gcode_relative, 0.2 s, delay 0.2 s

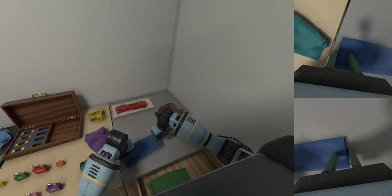R 453 -213 837, 5 10 -99, 26 -96 -9, 36. L 400 3 838, 12 -6 -99, 24 -97 9, 36. Base. Head -17 37. Camera 93 -26 1456, 76 -24 -60, -30 -96 0

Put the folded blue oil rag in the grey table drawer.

T1 G91 G1 X0.0 Y0.2 Z-2.5
T2 G91 G1 X0.2 Y-1.1 Z-2.3
